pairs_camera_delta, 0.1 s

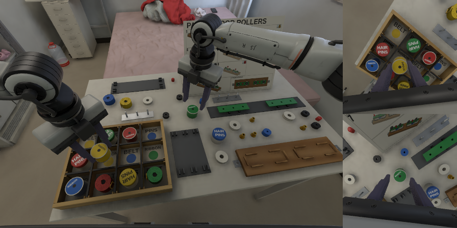R 86 -46 575, 0 61 79, 82 46 -36, 62. L -208 105 438, 0 62 78, 59 -63 50, 47. Base. Head 0 52. Camera 503, 0 -62 -79

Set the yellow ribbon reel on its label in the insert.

R: position x=+1 y=+16 z=+23 rotation rx=-0.4 ry=+0.3 rz=-0.3 | L: position x=+1 y=+13 z=+19 rotation rx=+0.5 ry=+0.3 rz=+0.4 grip=-6 | base forward=+0 left=+0 turn_left=+0.0
